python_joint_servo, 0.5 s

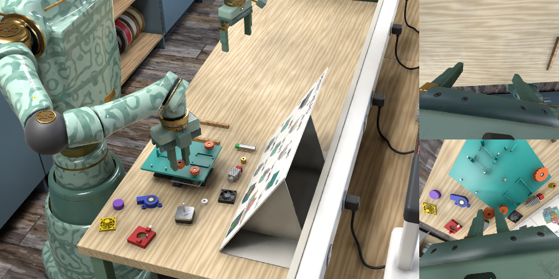R joints 83 48 -87 107 113 -105 -51, 457 -220 99, 0 0 -100, 60 80 0, 23. L joints 95 65 -92 113 121 -105 65, 432 317 151, 1 0 -100, -29 -96 0, 110. Torso joints 358. Base. Camera 973 -1252 1055, -31 73 -61, 94 34 -6
right.servo_j([1.456, 0.831, -1.513, 1.863, 1.975, -1.827, -0.897])
right.gripper.move(0.023)
left.servo_j([1.660, 1.131, -1.612, 1.973, 2.117, -1.838, 1.127])
left.gripper.move(0.110)
torso.move(0.358)
base.move(0.000, 0.000, 0.000)

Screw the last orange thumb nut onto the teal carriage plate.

right.servo_j([1.465, 0.671, -1.556, 1.886, 1.952, -1.824, -0.711])
right.gripper.move(0.019)
left.servo_j([1.661, 1.131, -1.612, 1.973, 2.117, -1.838, 1.127])
